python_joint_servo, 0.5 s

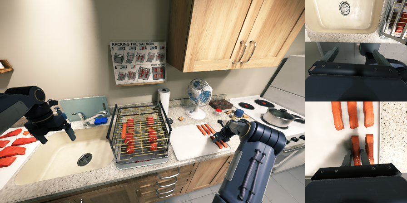R joints 38 42 -9 68 4 46 -52, 500 -578 198, 26 2 -97, 6 -100 0, 27. L joints 14 8 7 78 -21 91 -8, 418 369 494, 0 0 -100, 0 -100 0, 110. Torso joints 581. Base. Head -8 32. Camera 61 -13 887, 84 -12 -53, -14 -99 0
right.servo_j([0.660, 0.737, -0.156, 1.193, 0.071, 0.801, -0.900])
right.gripper.move(0.027)
left.servo_j([0.247, 0.144, 0.129, 1.366, -0.368, 1.587, -0.131])
left.gripper.move(0.110)
torso.move(0.581)
base.move(0.000, 0.000, 0.000)
head.move(-0.139, 0.560)

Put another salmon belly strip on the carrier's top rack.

right.servo_j([0.621, 0.659, -0.168, 1.208, 0.053, 0.866, -0.867])
right.gripper.move(0.024)
